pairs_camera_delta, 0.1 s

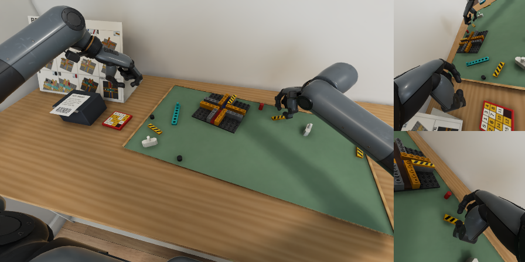R 318 -68 639, 0 68 73, -4 -73 68, 7, tips 17 30 108, 25 63 109, 6 43 75, -13 40 67. L -239 -156 600, 0 68 74, -91 30 -27, 7, tips 17 -30 107, 25 -63 109, 6 -44 75, -13 -40 67. Base. Camera 458, 0 -68 -73

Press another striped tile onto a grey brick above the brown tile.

R: position x=+0 y=+2 z=+4 rotation rx=-0.1 ry=+0.0 rz=-0.1 grip=+3 thumb thumb_x=+0 thumb_y=-2 thumb_z=+0 index index_x=+0 index_y=+2 index_z=+0 middle middle_x=+0 middle_y=+0 middle_z=-1 ring ring_x=+0 ring_y=+0 ring_z=-1 | L: position x=+0 y=+0 z=+0 thumb thumb_x=+0 thumb_y=+0 thumb_z=+0 index index_x=+0 index_y=+0 index_z=+0 middle middle_x=+0 middle_y=+1 middle_z=+0 ring ring_x=+0 ring_y=+0 ring_z=+0 | base forward=+0 left=+0 turn_left=+0.0
